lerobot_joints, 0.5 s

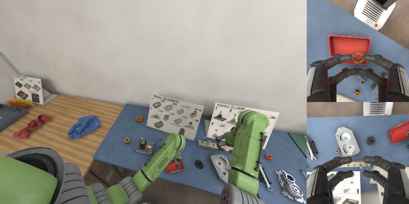R joints 15 -15 83 47 114 155 9, 486 -308 230, 0 0 -100, 0 100 0, 22, tips 18 -19 131, 18 19 130, -18 19 130, -18 -19 131. L joints -34 2 16 89 127 138 98, 411 -22 63, 0 1 -100, -45 89 1, 22, tips 19 19 131, 18 -19 130, -18 -6 131, -18 6 131. Torso joints 839. Base. Camera 115 19 842, 72 18 -67, 24 -97 0
{"right_j1.pos": 15.1, "right_j2.pos": -14.7, "right_j3.pos": 83.2, "right_j4.pos": 46.9, "right_j5.pos": 114.1, "right_j6.pos": 154.7, "right_j7.pos": 9.0, "right_grip.pos": 17, "right_thumb_x.pos": 18.4, "right_thumb_y.pos": -19.2, "right_thumb_z.pos": 130.8, "right_index_x.pos": 18.4, "right_index_y.pos": 18.8, "right_index_z.pos": 130.5, "right_middle_x.pos": -18.4, "right_middle_y.pos": 18.8, "right_middle_z.pos": 130.5, "right_ring_x.pos": -18.4, "right_ring_y.pos": -19.0, "right_ring_z.pos": 130.5, "left_j1.pos": -34.0, "left_j2.pos": 2.3, "left_j3.pos": 16.2, "left_j4.pos": 88.6, "left_j5.pos": 127.2, "left_j6.pos": 137.5, "left_j7.pos": 98.4, "left_grip.pos": 17, "left_thumb_x.pos": 19.0, "left_thumb_y.pos": 18.7, "left_thumb_z.pos": 130.7, "left_index_x.pos": 18.4, "left_index_y.pos": -19.1, "left_index_z.pos": 130.1, "left_middle_x.pos": -18.4, "left_middle_y.pos": -6.3, "left_middle_z.pos": 130.8, "left_ring_x.pos": -18.4, "left_ring_y.pos": 5.9, "left_ring_z.pos": 130.9, "t1.pos": 839.0, "forward.pos": 0.0, "left.pos": 0.0, "turn_left.pos": 0.0}

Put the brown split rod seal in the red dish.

{"right_j1.pos": 15.1, "right_j2.pos": -14.6, "right_j3.pos": 83.1, "right_j4.pos": 46.8, "right_j5.pos": 114.1, "right_j6.pos": 154.8, "right_j7.pos": 9.0, "right_grip.pos": 17, "right_thumb_x.pos": 18.4, "right_thumb_y.pos": -19.6, "right_thumb_z.pos": 131.0, "right_index_x.pos": 18.4, "right_index_y.pos": 18.8, "right_index_z.pos": 130.4, "right_middle_x.pos": -18.4, "right_middle_y.pos": 18.8, "right_middle_z.pos": 130.4, "right_ring_x.pos": -18.4, "right_ring_y.pos": -19.3, "right_ring_z.pos": 130.4, "left_j1.pos": -36.1, "left_j2.pos": 3.9, "left_j3.pos": 13.0, "left_j4.pos": 87.4, "left_j5.pos": 132.2, "left_j6.pos": 131.2, "left_j7.pos": 102.2, "left_grip.pos": 5, "left_thumb_x.pos": 18.9, "left_thumb_y.pos": 16.4, "left_thumb_z.pos": 129.7, "left_index_x.pos": 18.4, "left_index_y.pos": -15.1, "left_index_z.pos": 128.5, "left_middle_x.pos": -18.4, "left_middle_y.pos": -1.7, "left_middle_z.pos": 128.4, "left_ring_x.pos": -18.4, "left_ring_y.pos": 1.3, "left_ring_z.pos": 128.4, "t1.pos": 839.0, "forward.pos": 0.1, "left.pos": -0.1, "turn_left.pos": 0.0}
